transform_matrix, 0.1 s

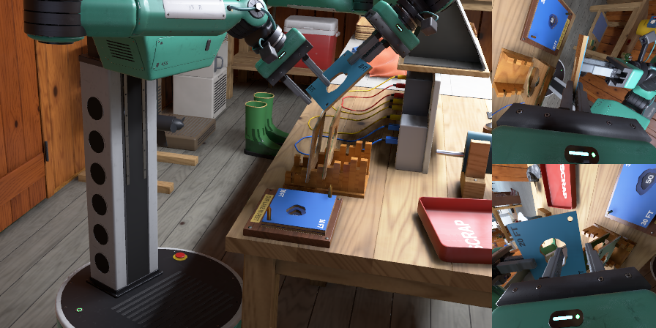R 578 -88 254, 52 50 -70, -48 -51 -72, 42. L 624 -12 307, -50 -49 -71, -51 -50 70, 6. Base. Camera 1295 -1232 612, -57 74 -37, 78 62 4
right matrix: 0.709 -0.475 0.521 0.578 -0.704 -0.508 0.495 -0.088 0.029 -0.718 -0.695 0.254; gripper: 0.042
left matrix: 0.697 -0.510 -0.504 0.624 -0.717 -0.496 -0.490 -0.012 0.000 0.703 -0.712 0.307; gripper: 0.006
base: 0.000 0.000 0.000

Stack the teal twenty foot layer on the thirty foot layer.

right matrix: 0.709 -0.474 0.522 0.584 -0.705 -0.509 0.495 -0.082 0.031 -0.719 -0.695 0.246
left matrix: 0.697 -0.510 -0.504 0.624 -0.717 -0.496 -0.490 -0.012 0.000 0.703 -0.711 0.307; gripper: 0.000
